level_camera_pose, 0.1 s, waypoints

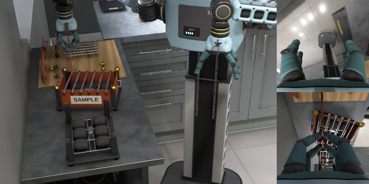R -315 712 1567, -1 100 1, 98 1 18, 0, tips 19 -7 129, 19 6 131, -19 6 130, -19 -7 131. L 242 664 1228, 0 100 0, -95 0 33, 112, tips 19 66 131, 19 -66 131, -19 -66 131, -19 66 131. Base. Camera 960, -2 51 86, 100 4 0
R421678642499600501598501518000t500500500i500500500m500500500r500500500 L561666557500600500405500533112t500500500i500500500m500500500r500500500 B500500500

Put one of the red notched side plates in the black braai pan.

R436682616500600500598500520000t500520488i500466475m500466475r500534475
